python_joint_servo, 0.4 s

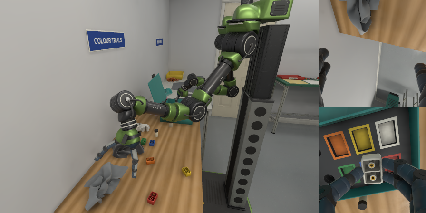R joints -24 -21 135 -20 -79 -151, 362 -135 978, 0 0 -100, -99 13 0, 25, tips 0 -22 145, 12 20 146, -12 20 146. L joints 41 36 76 -30 -114 -46, 531 686 1059, 33 34 -88, -94 6 -33, 126, tips 0 75 145, 12 -74 147, -12 -74 147. Torso joints 719. Base. Camera 270 1124 1494, 20 -90 -38, -98 -21 0
right.servo_j([-0.415, -0.362, 2.350, -0.343, -1.378, -2.637])
right.gripper.move(0.025)
right.move_thumb(0.000, -0.022, 0.145)
right.move_index(0.012, 0.020, 0.146)
right.move_middle(-0.012, 0.020, 0.146)
left.servo_j([0.713, 0.637, 1.333, -0.524, -1.985, -0.800])
left.gripper.move(0.126)
left.move_thumb(0.000, 0.075, 0.145)
left.move_index(0.012, -0.074, 0.147)
left.move_middle(-0.012, -0.074, 0.147)
torso.move(0.719)
base.move(0.000, 0.000, 0.000)

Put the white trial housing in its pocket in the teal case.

right.servo_j([-0.350, -0.457, 2.375, -0.276, -1.270, -2.733])
right.gripper.move(0.010)
right.move_thumb(0.000, -0.009, 0.141)
right.move_index(0.012, 0.011, 0.143)
right.move_middle(-0.012, 0.010, 0.143)
left.servo_j([0.714, 0.637, 1.332, -0.523, -1.984, -0.801])
base.move(0.000, -0.001, 0.000)
